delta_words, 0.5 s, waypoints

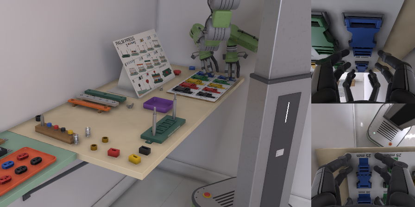R 464 629 2030, 14 99 -7, -46 0 -89, 55, tips 18 -35 147, 18 35 147, -18 35 147, -18 -35 147. L 353 625 2089, 39 90 -20, 45 0 89, 67, tips 18 42 147, 18 -41 146, -18 -40 147, -18 39 147. Base. Camera 657, 1 37 93, 100 -4 0

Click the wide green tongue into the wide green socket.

R left 2 up 25 away 2 cw 5 tipleft 1 open 3t500497500i500503500m500503500r500497500 L up 2 tipaway 0 open 2t500500500i500498501m500497500r500503500 B500500500
